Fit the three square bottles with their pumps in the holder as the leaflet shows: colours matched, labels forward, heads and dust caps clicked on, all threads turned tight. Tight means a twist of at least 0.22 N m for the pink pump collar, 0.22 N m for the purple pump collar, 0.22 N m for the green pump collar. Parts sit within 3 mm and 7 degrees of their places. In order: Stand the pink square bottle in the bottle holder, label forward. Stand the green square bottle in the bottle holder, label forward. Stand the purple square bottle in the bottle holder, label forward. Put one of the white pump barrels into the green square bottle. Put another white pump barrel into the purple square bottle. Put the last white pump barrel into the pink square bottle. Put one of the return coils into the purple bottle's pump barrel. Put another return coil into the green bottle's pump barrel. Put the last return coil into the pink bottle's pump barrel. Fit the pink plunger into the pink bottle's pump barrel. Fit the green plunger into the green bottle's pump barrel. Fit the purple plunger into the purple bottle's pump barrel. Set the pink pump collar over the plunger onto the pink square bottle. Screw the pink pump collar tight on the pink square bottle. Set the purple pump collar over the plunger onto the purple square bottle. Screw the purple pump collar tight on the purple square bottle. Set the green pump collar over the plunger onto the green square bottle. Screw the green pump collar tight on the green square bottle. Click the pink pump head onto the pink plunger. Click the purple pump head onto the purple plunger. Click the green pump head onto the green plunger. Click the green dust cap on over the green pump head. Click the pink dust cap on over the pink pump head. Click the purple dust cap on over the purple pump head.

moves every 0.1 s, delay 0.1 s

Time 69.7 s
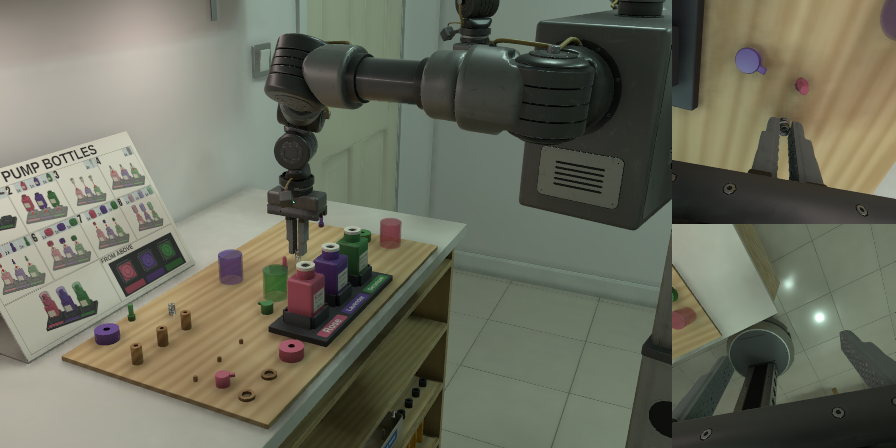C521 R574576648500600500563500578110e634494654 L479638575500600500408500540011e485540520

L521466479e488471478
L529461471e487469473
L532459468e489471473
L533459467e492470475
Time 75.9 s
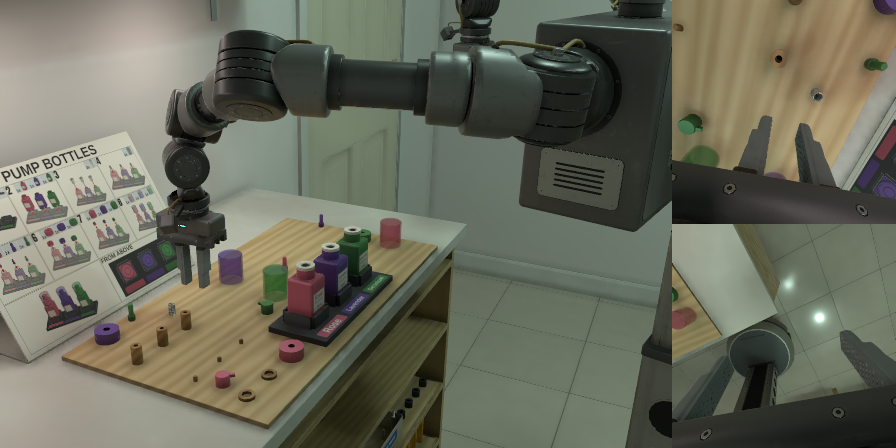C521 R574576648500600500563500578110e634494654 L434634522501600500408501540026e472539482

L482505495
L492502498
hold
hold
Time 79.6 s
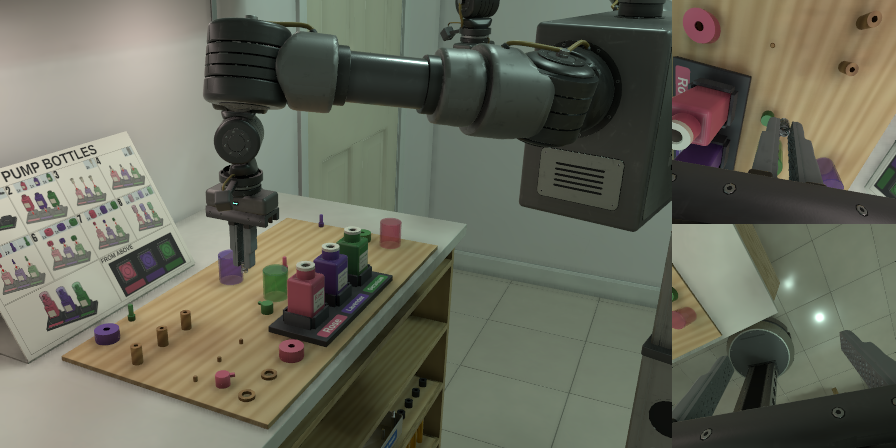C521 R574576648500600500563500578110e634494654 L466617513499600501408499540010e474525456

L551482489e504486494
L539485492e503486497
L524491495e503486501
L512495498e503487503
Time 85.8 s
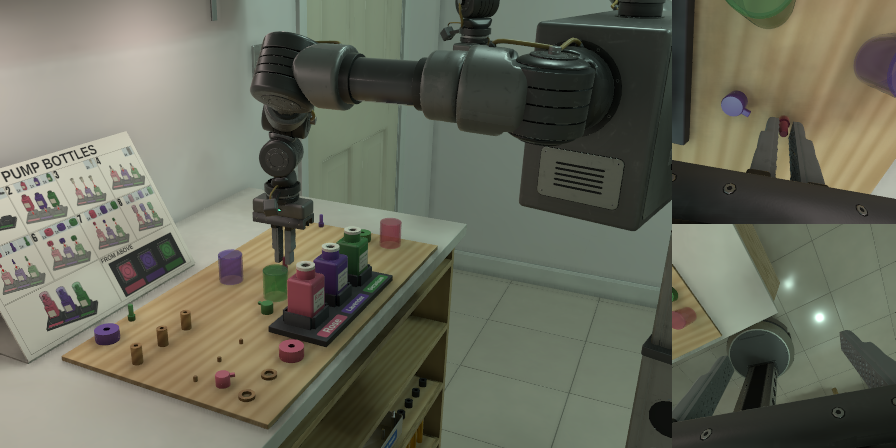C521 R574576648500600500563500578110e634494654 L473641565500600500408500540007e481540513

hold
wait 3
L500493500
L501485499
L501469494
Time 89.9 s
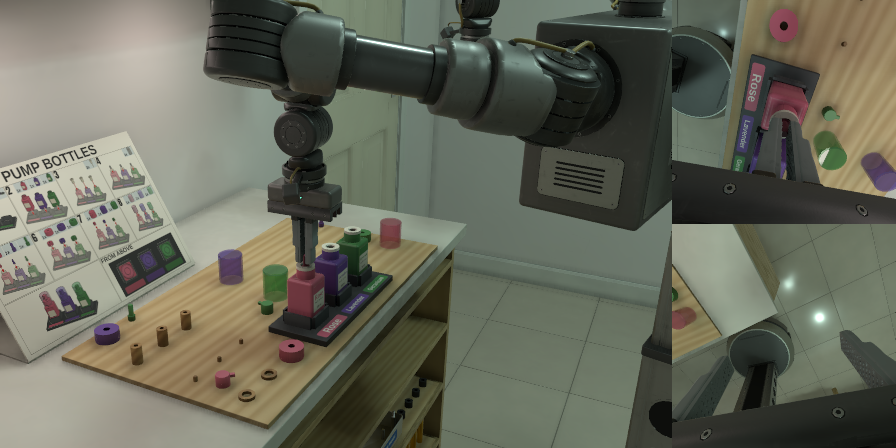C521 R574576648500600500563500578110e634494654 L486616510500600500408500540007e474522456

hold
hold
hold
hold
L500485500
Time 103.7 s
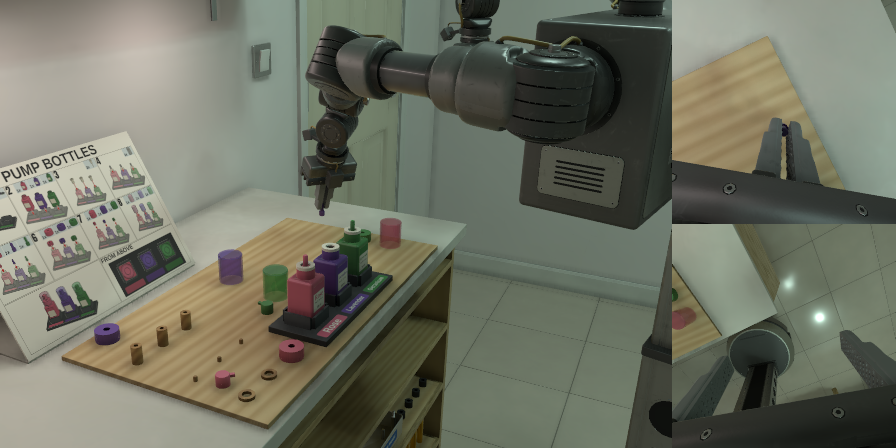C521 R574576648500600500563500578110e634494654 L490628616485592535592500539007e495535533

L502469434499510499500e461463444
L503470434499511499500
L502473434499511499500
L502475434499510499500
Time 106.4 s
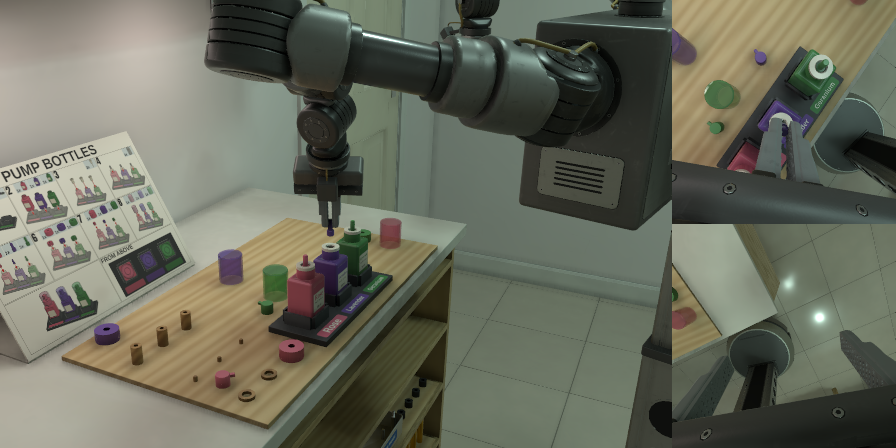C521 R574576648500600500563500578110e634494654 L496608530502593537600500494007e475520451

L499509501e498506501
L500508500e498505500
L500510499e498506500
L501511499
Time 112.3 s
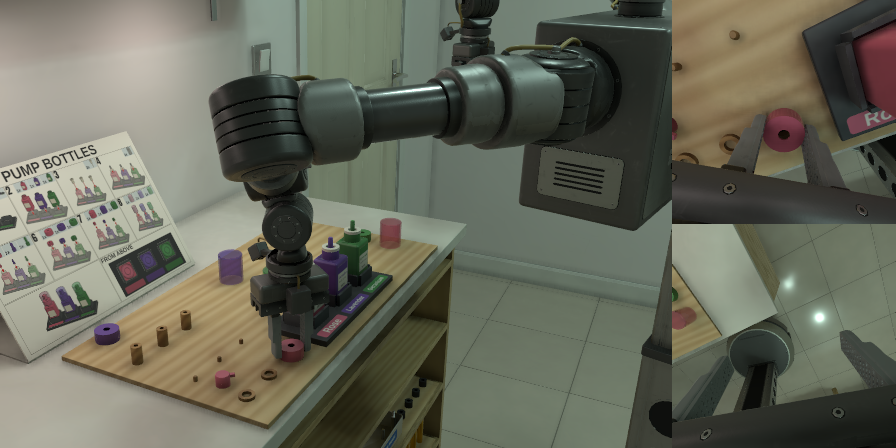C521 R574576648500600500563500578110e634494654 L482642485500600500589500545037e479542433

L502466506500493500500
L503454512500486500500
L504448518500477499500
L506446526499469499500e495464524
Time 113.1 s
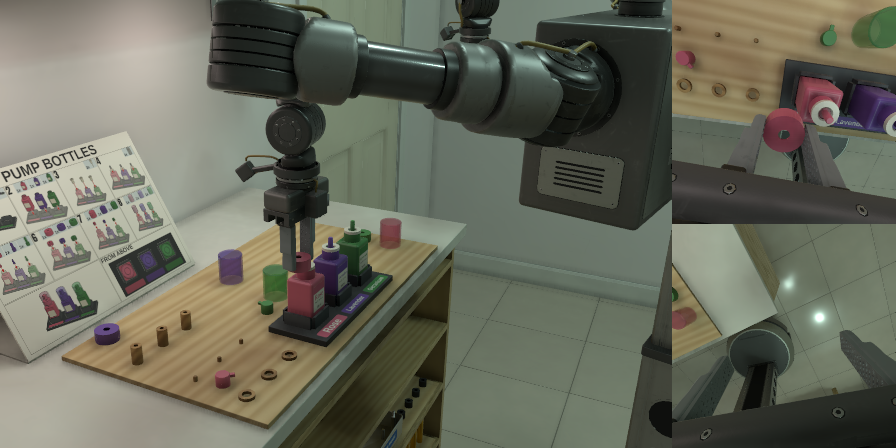C521 R574576648500600500563500578110e634494654 L485609502500600500539500592037e477520446

L506495525500470499500e497489528
L504502517500478500500e497496520
L503503510500486500500
L501502505500493500500
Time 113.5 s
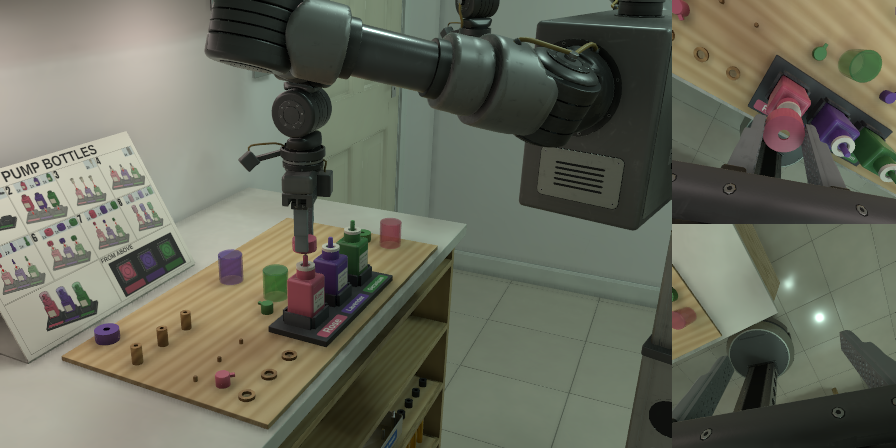C521 R574576648500600500563500578110e634494654 L486608510500600499508501600037e475517455

hold
hold
hold
L500506500
L500511500
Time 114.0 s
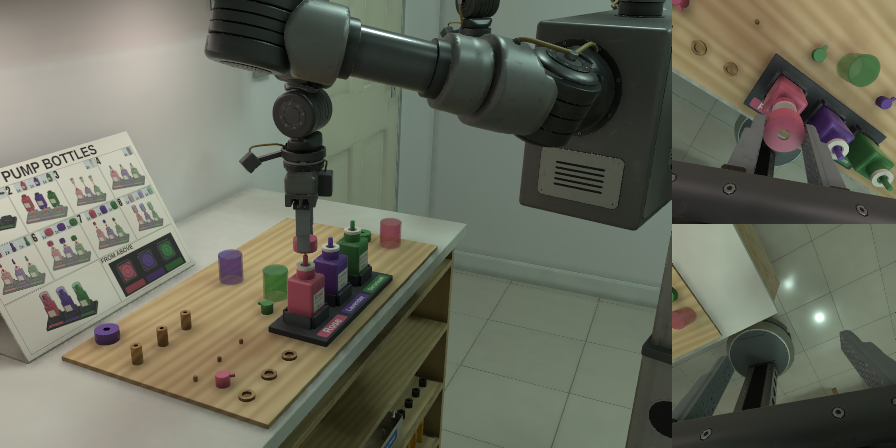C521 R574576648500600500563500578110e634494654 L486609510500600500506500600037e475518455

L500514500
L500513500
L500512500
L500510500
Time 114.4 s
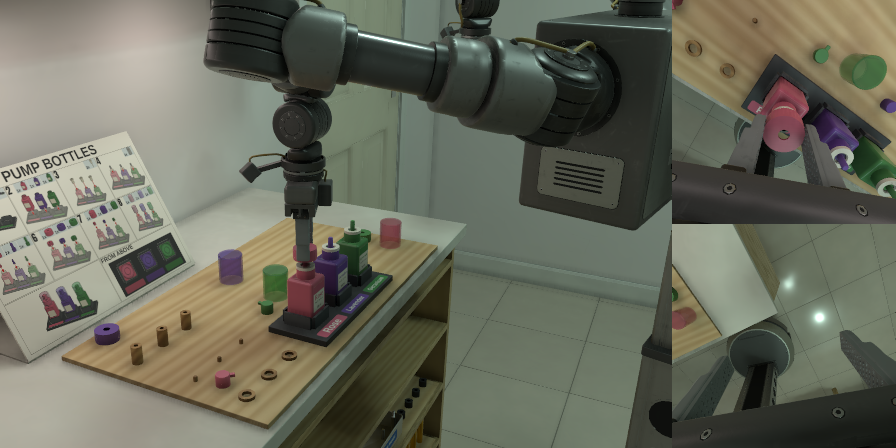C521 R574576648500600500563500578110e634494654 L486614510501600500506500600037e474521456

L500509500
L501508499
L500506499
L500502500
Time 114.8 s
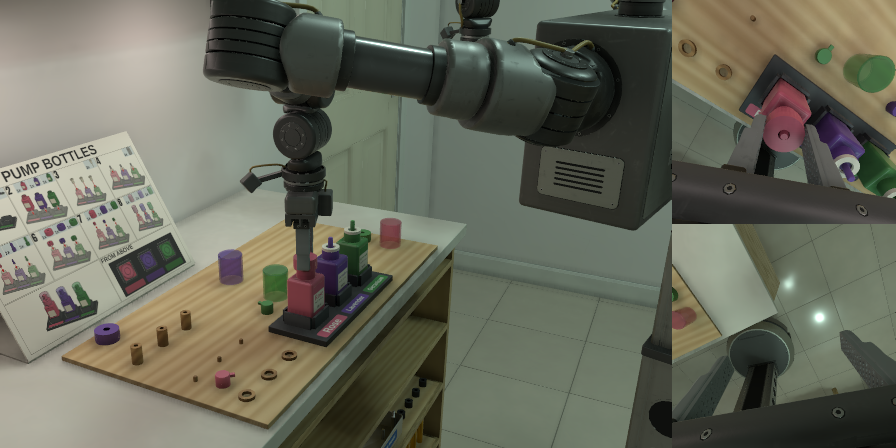C521 R574576648500600500563500578110e634494654 L486617510500600500506500600037e474523457

hold
hold
L500501500501524500500
L500501500501549500500e501497500
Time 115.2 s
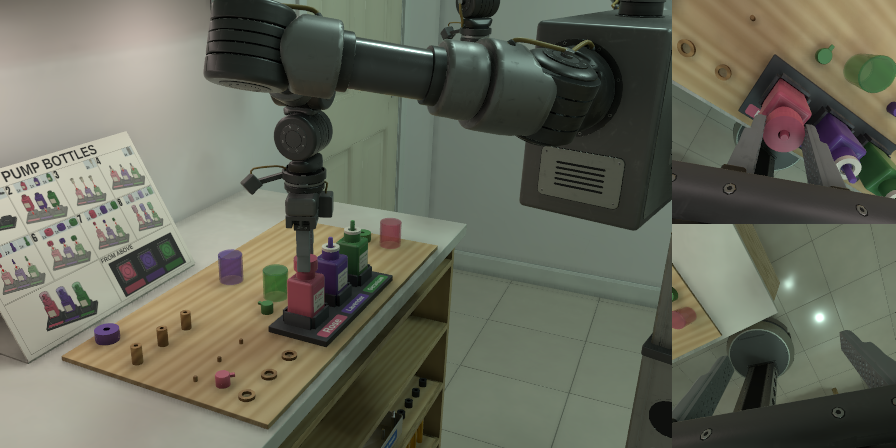C521 R574576648500600500563500578110e634494654 L486617510500600500507500600037e474523456

L500501500500565500500
L500501500500567500500
L499501500500567500500
L499501500500567500500e500499500
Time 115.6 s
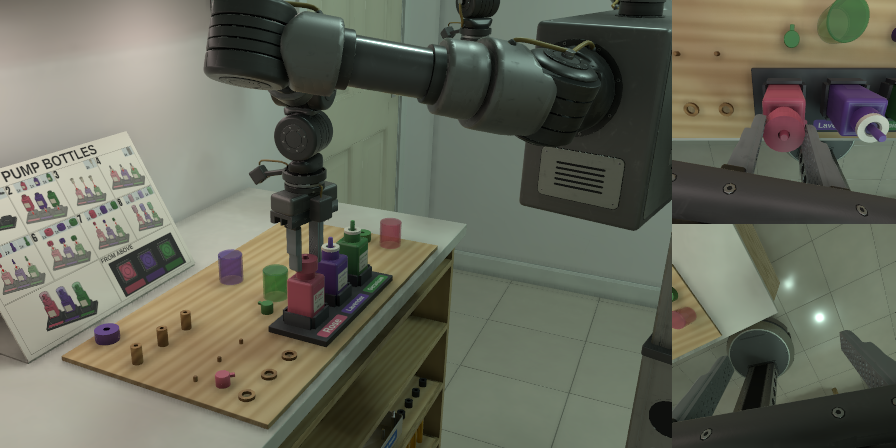C521 R574576648500600500563500578110e634494654 L486617510500600500579500562037e474523457

L500501500500567500500
L500501500500567500500
L500501500500567500500e500498501
L499501500500567500500
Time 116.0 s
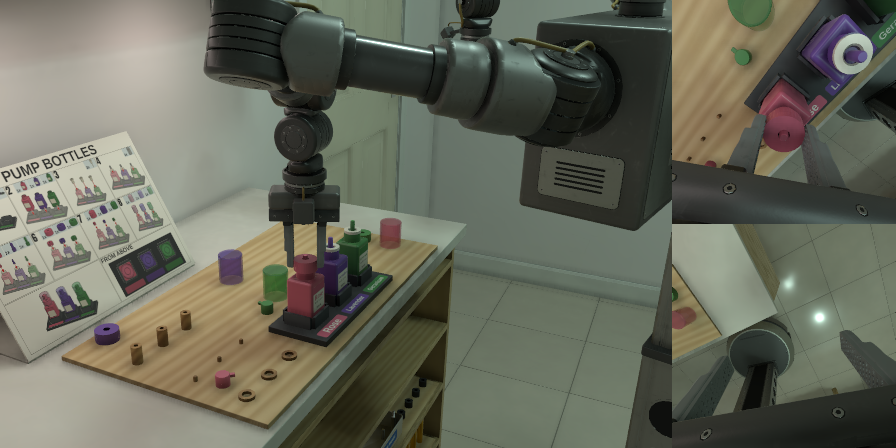C521 R574576648500600500563500578110e634494654 L486618510500600500597500477037e474522457

L499501500500567500500
L500501500500566500500e500498501
L500501500500566500500
L499501500500563500500
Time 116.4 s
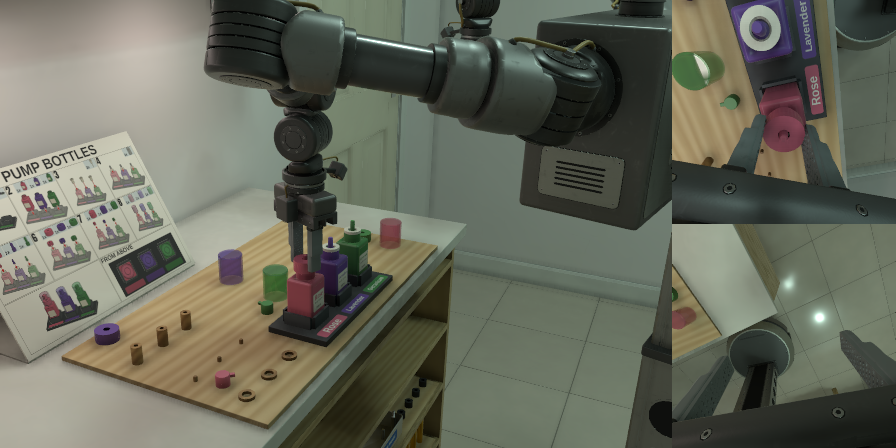C521 R574576648500600500563500578110e634493654 L486618510500600500544500410037e474521457

L499501500500547500500e500498499
L500501500500527500511
L500501500500512500500
hold
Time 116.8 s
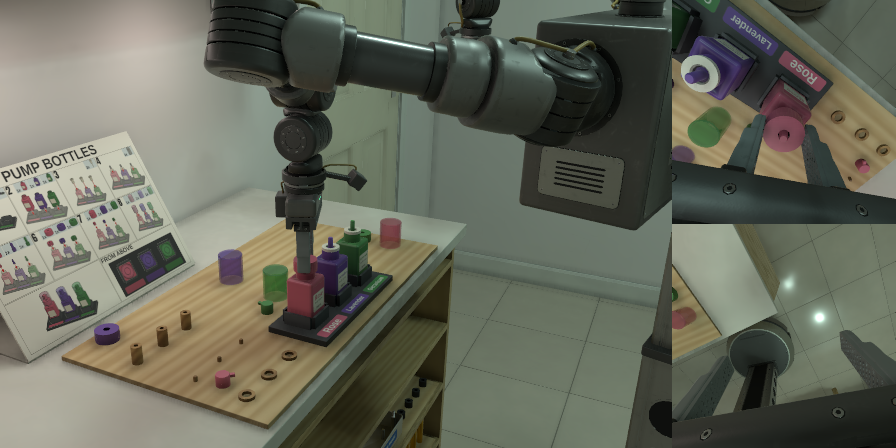C521 R575576648500600500563500578110e634494654 L486618510500600500489500401038e474521458

hold
L500500500500495500500
L500499500500475500500
L500499500500453500500
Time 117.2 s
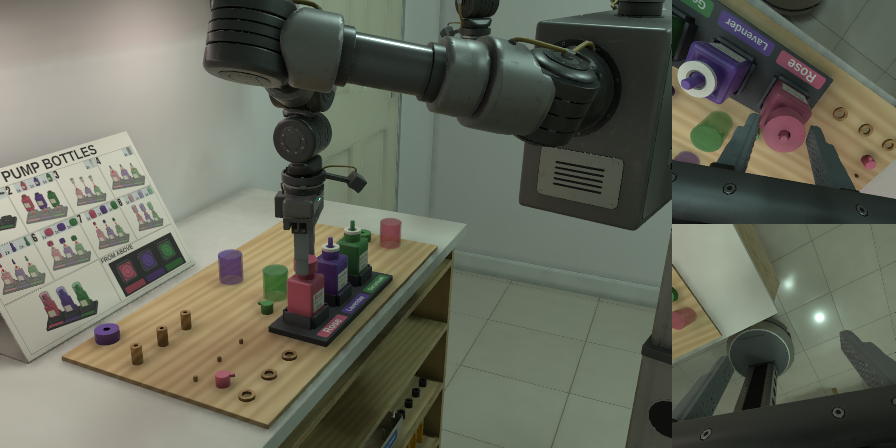C521 R574576648500600500563500578110e634494654 L486618510500600500492500400048e474521457

L500500500500439500500e500500499
L500501500500435500500
L500500500500435500500
L500500500500435500500
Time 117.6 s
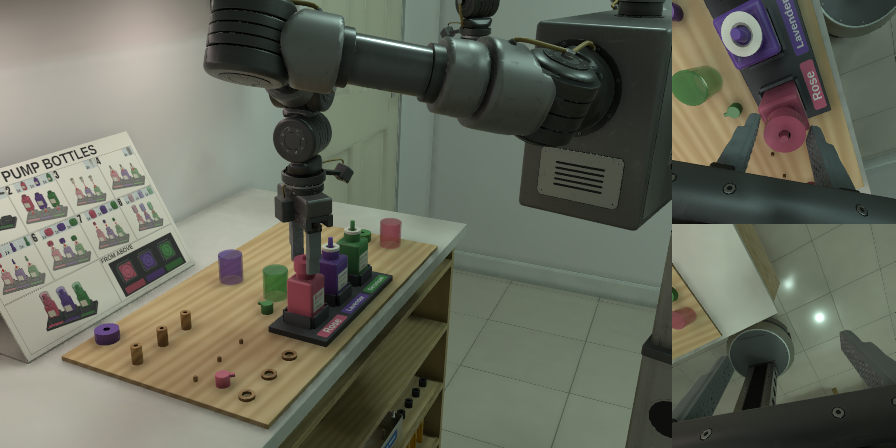C521 R574576648500600500563500578110e634494654 L486618510500600500566500424048e474522457

L500500500500435500500e500500500
L500500500500434500500
L500499500500435500500
L501500500500435500500
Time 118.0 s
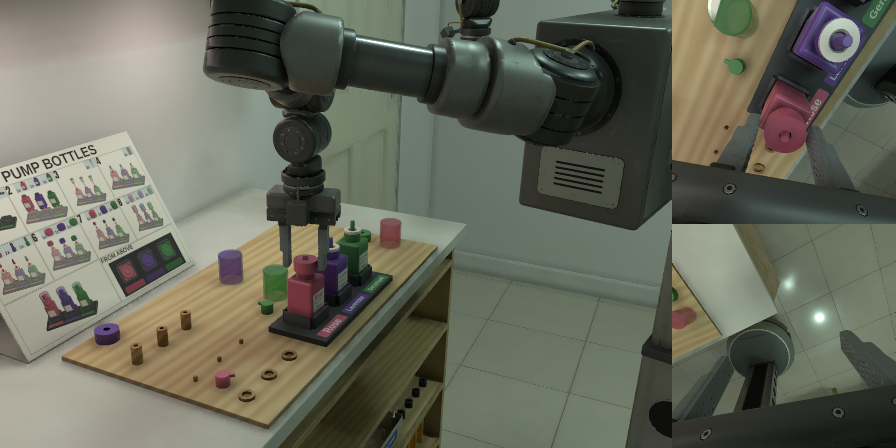C521 R574576648500600500563500578110e634493654 L486618510500600500600500502048e474523457

L500500500499435500500e500500502
L500500500499435500500
L500499500500435500500
L501499500500435500500e500501499
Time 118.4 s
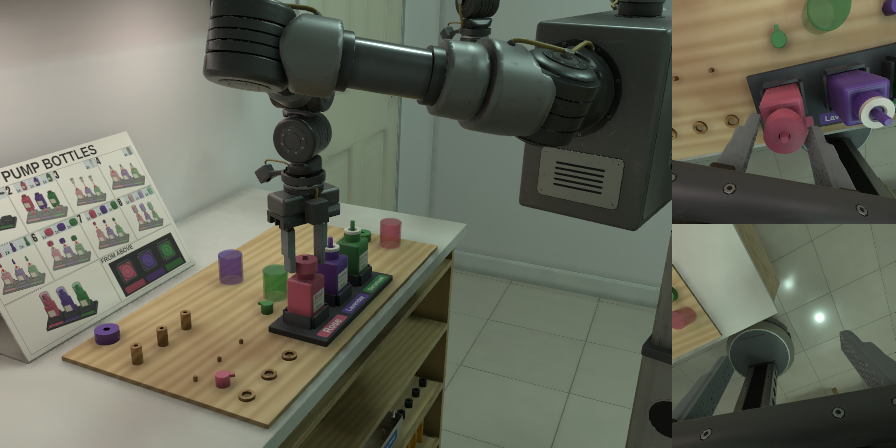C521 R574576648500600500563500578110e634494654 L486618510500600500563500578048e474524457

L500500500500435500500
L500500500500435500500
L500500500500435500500e500501500
L501500500500434500500
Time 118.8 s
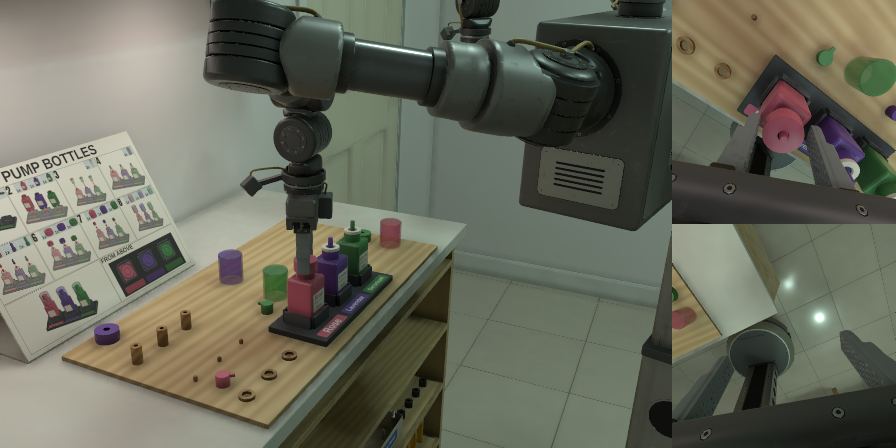C521 R574576648500600500563500578110e634494654 L486618510500600500482500598048e474524456

L500500500500434500500
L500500499500434499500e501502501
L500500499500435499500
L500500500500435500500
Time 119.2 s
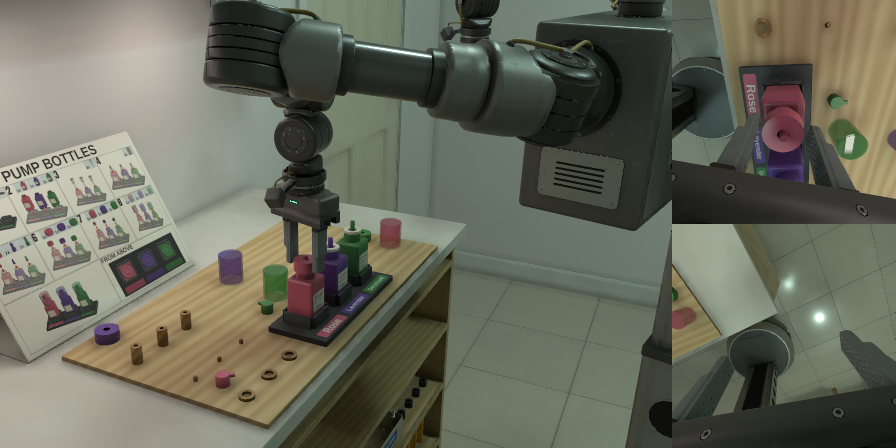C521 R574576648500600500563500578110e634494654 L486618510500600500413500549048e474524456

L501500500499434500500
L500500500499435500500e499501501
L500500500500436500500
L500500500500439500500e500499499
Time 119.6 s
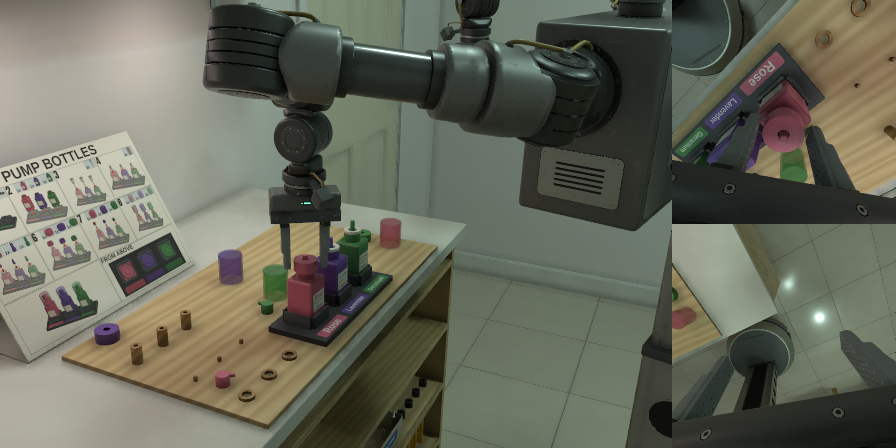C521 R574576648500600500563500578110e634493654 L486618510500600500407500464048e473525456

L500500500500454500500
L500500500500473500480
L500500500500489500500
hold
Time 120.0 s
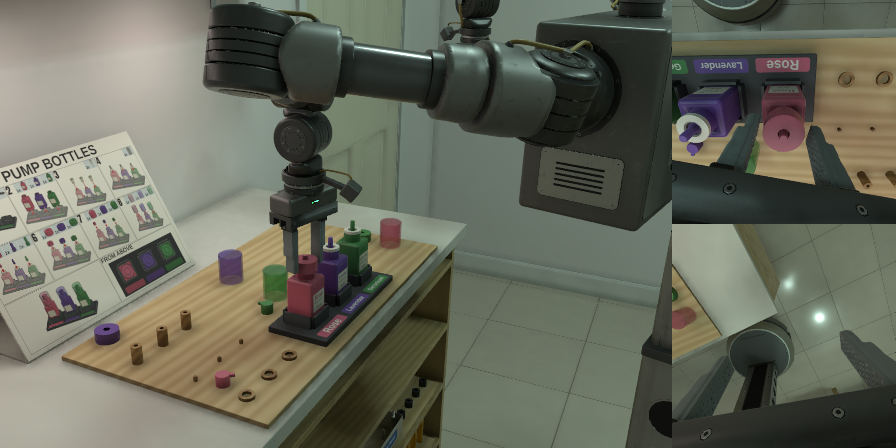C521 R574576648500600500563500578110e634494654 L486618510500600500439500421046e474526456

hold
L500500500500504500500
L500500500500524500500
L500500500500547500500e500498500
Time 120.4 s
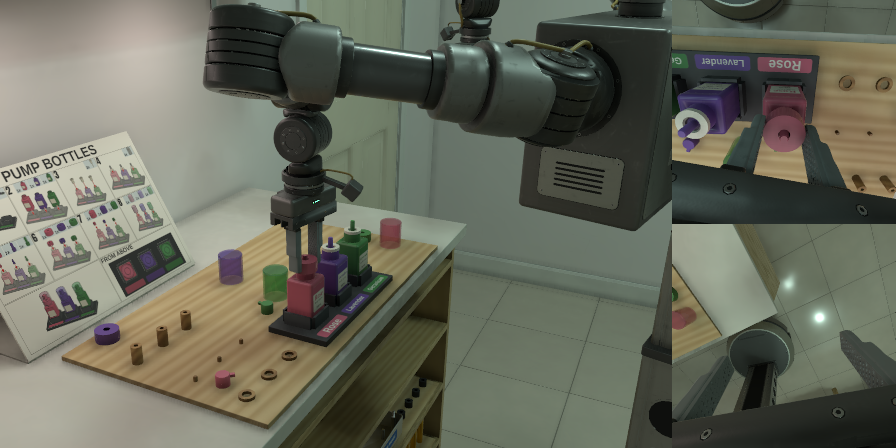C521 R574576648500600500563500578110e634494654 L486618510500600500437500422038e473526456

L500500500500562500500
L500500500500565500500
L500500500500565500500e500497500
L500500500500565500500
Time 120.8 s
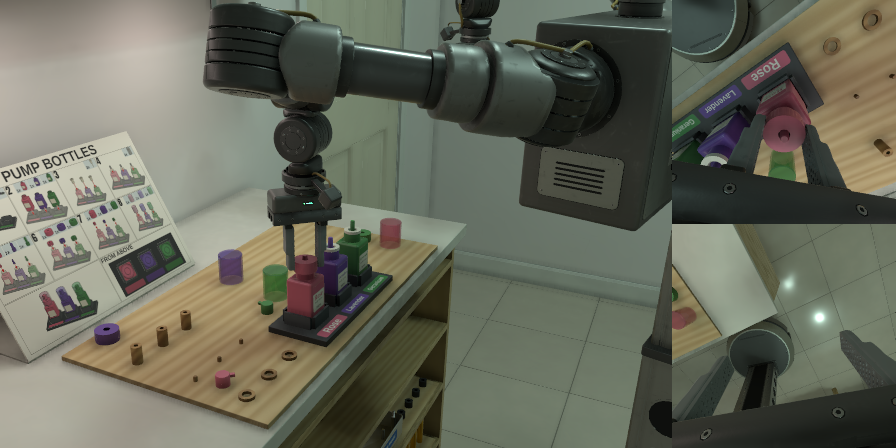C521 R574576648500600500563500578110e634494654 L486618510500600500400500491038e474525456

L500500500500565500500
L500500499500565500500e500498500
L500500499500566500500
L500500499500566500500
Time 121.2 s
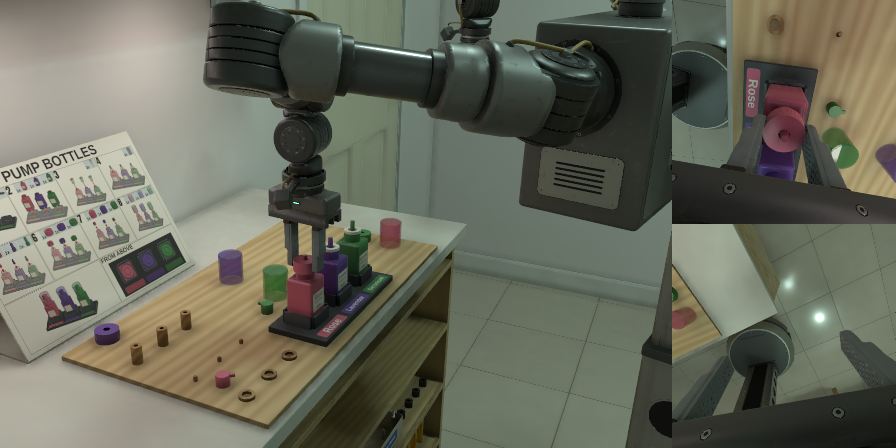C521 R574576648500600500563500578110e634493654 L486618510500600500429500570038e474524456

L500500500500565500500e500497501
L500500500500566500500
L500500500500565500500
L500500500501566501500e501498501
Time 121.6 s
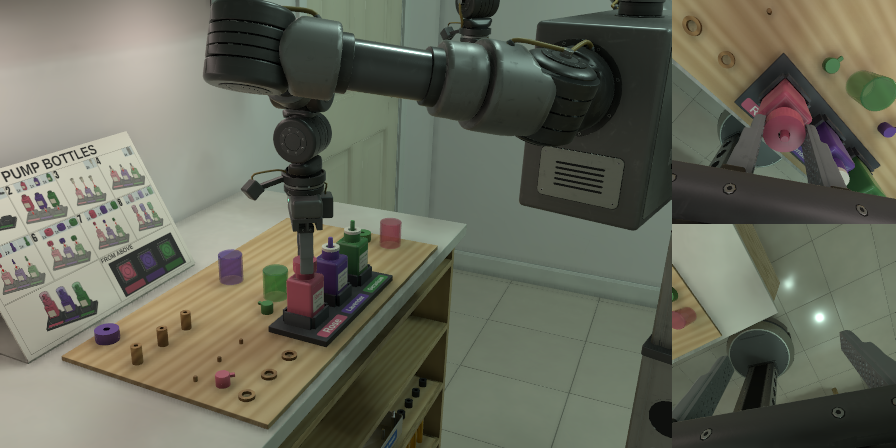C521 R574576648500600500563500578110e634494654 L486618510501600500508500600038e474524457

L500500500501566500500
L500500500501565500500
L499500500500565500500e500498501
L500500500500566500500
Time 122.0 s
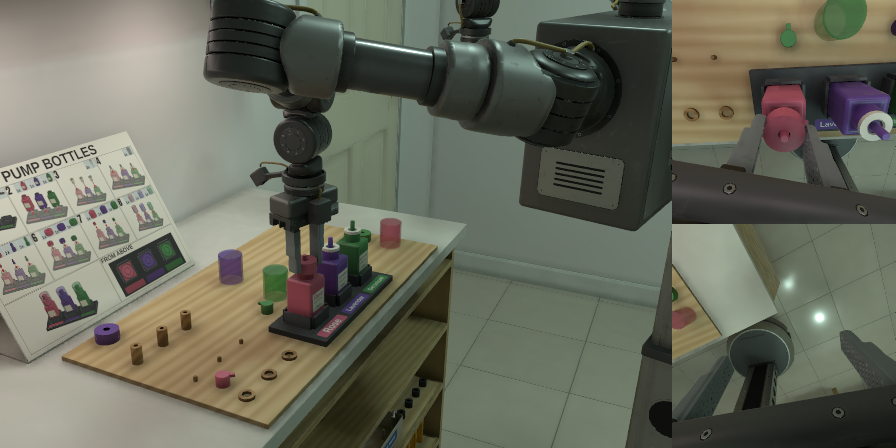C521 R574576648500600500563500578110e634494654 L486618510500600500582500558038e474523457

L500500500500565500500
L500500500501566501500e501497501
L500500500501565500500
L500500500501566500500
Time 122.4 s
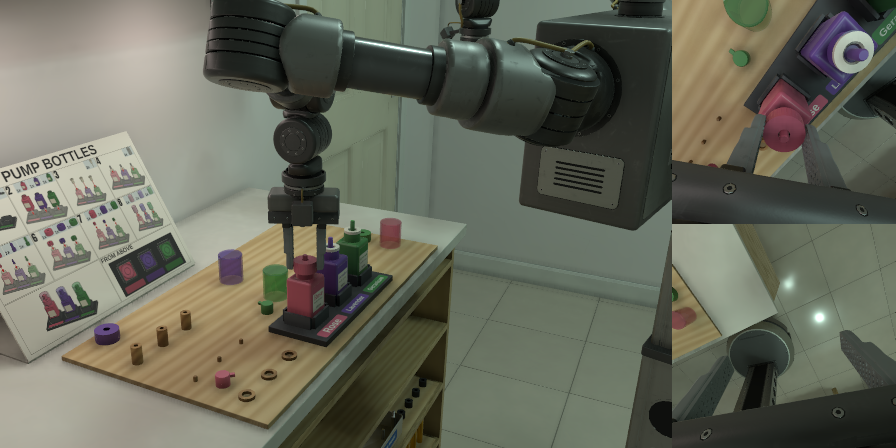C521 R574576648500600500563500578110e634494654 L486619510500600500597500474038e474522457

L500500500500565500500
L500500500500565500500e500497501
L500500500500565500500
L500500500500562500500
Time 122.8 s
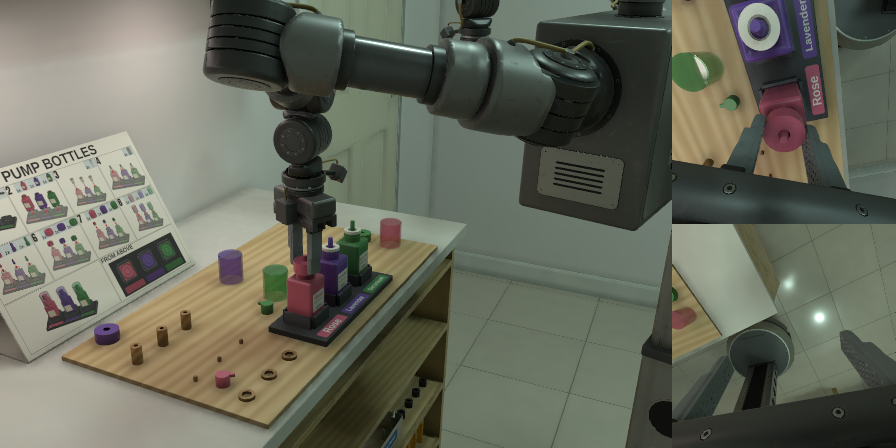C521 R574576648500600500563500578110e634493654 L486619510500600500543500410038e474522458

L501500500500546500500
L501499500500528500511
hold
hold
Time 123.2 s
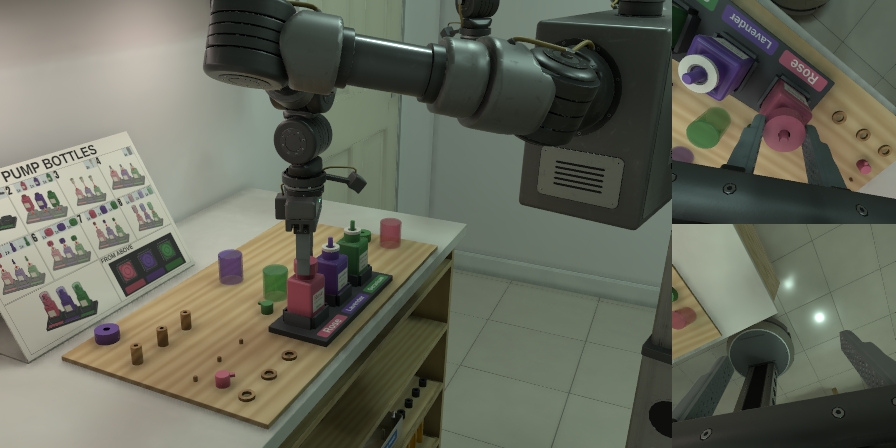C521 R574576648500600500563500578110e634494654 L486619510500600500489500401046e474522458

L500500500500500500500
hold
hold
hold
L500500499500476500500e500498498
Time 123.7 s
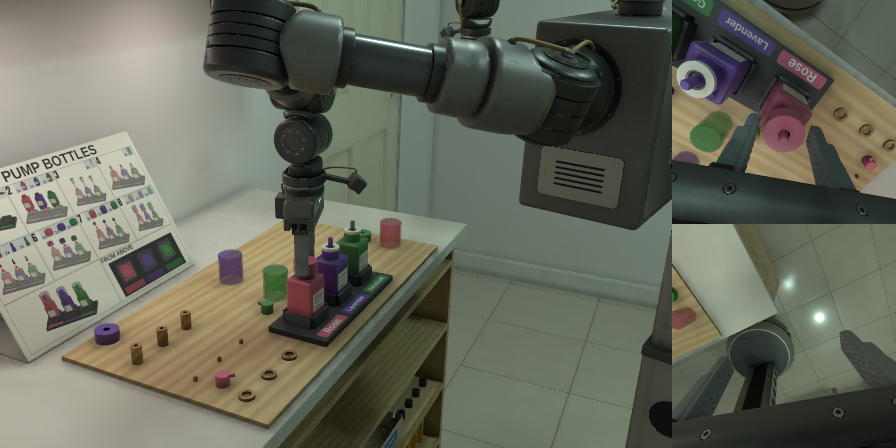C521 R574576648500600500563500578110e634494654 L486619510500600500488500401049e474522458

L500500500500452500500
L500500500500436500500
L500500500500435500500e500501499
L500500500500434500500
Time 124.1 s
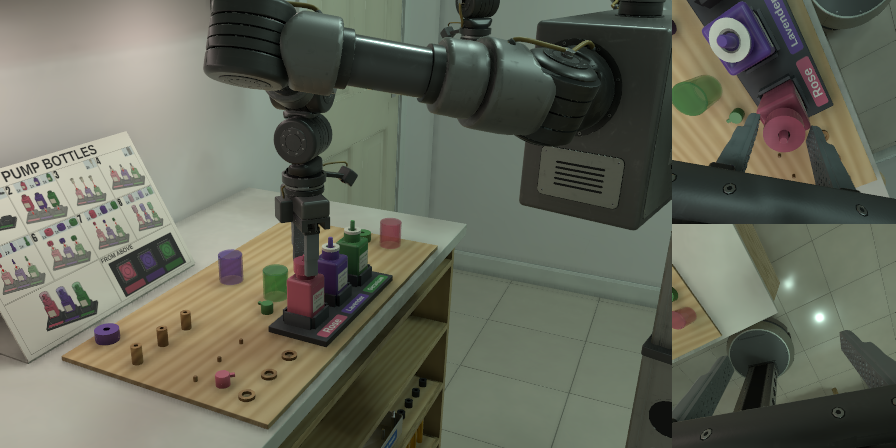C521 R574576648500600500563500578110e634494654 L486619510500600500557500418049e474523457

L500499500500434500500
L501500500500435500500e500500500
L500500500500435500500
L500500500500435500500
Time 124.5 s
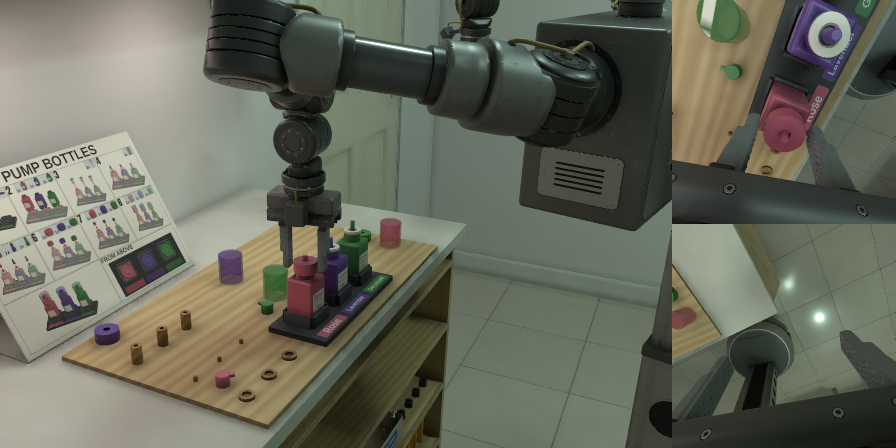C521 R574576648500600500563500578110e634494654 L486619510500600500600500491049e474523457

L500500500500435500500
L500500500500435500500e500501500
L500500500500435500500
L500499500500435500500
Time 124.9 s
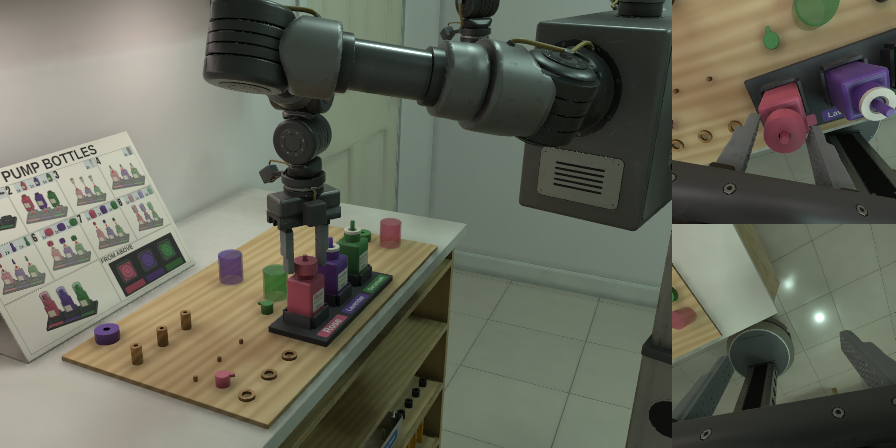C521 R574576648500600500563500578110e634494654 L486619510500600500571500570049e474523457

L501500500499435500500e499502500
L501500499499435500500
L500500500500434500500e500500500
L500500500500434500500
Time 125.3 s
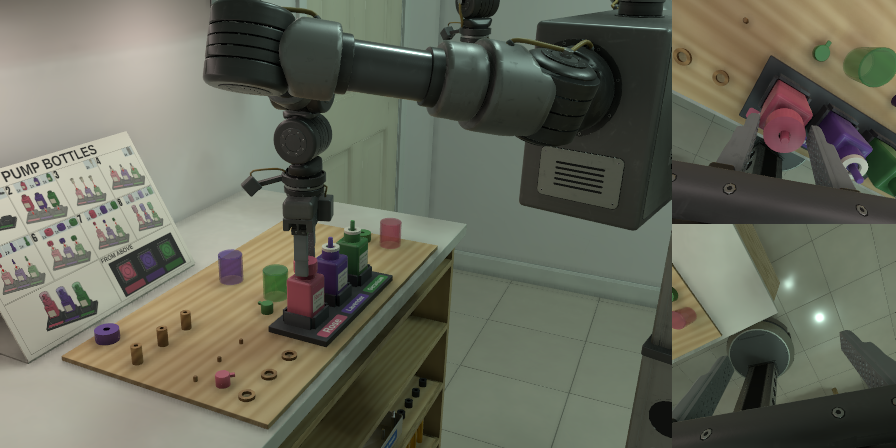C521 R574576648500600500563500578110e634494654 L486619510500600500492500600049e474524456

L500500500500435500500
L500500500500435500500e500501500
L500499500500435500500
L500499500500435500500
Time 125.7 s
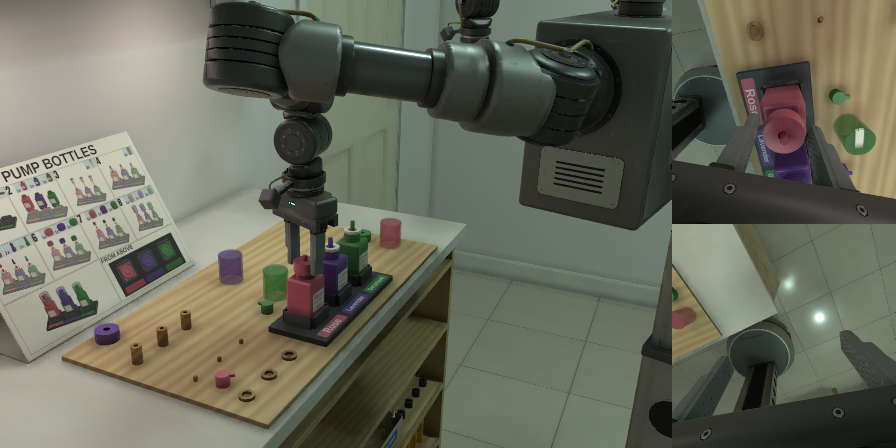C521 R574576648500600500563500578110e634494654 L486619510500600500419500558049e474525456

L500500500500434499500e500502499
L500500500500435500500
L500500499499435500500
L501500500499435500500e499502501
